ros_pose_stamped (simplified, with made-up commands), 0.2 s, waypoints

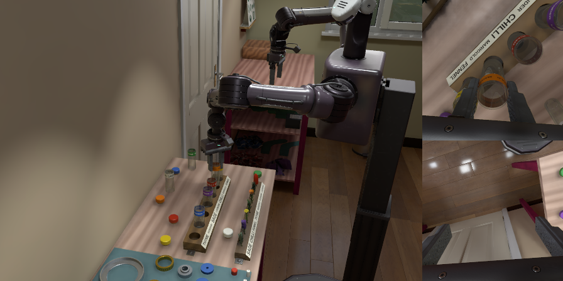R 397 -321 366, 0 0 -100, 0 100 0, 110. L 486 151 128, 0 0 -100, 62 78 0, 35. Base. Camera -45 1392 912, 36 -82 -44, -91 -41 1
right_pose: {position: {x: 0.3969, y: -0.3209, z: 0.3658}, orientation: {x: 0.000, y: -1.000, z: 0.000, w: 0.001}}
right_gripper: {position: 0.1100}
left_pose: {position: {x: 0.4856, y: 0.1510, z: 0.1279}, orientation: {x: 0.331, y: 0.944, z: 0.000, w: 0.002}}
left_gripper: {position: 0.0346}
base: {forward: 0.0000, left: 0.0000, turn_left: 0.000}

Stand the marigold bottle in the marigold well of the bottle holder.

right_pose: {position: {x: 0.3972, y: -0.3204, z: 0.3658}, orientation: {x: 0.000, y: -1.000, z: 0.000, w: 0.000}}
left_pose: {position: {x: 0.4871, y: 0.1526, z: 0.1282}, orientation: {x: 0.335, y: 0.942, z: -0.002, w: 0.001}}
left_gripper: {position: 0.0003}
base: {forward: 0.0005, left: 0.0003, turn_left: 0.001}
